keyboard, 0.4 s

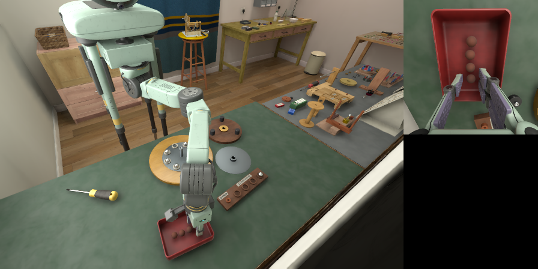R -5 592 236, 0 100 0, -39 0 92, 34. Base. Camera 619, 1 67 74, 100 -2 0

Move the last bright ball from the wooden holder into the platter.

> d1 r28 w2
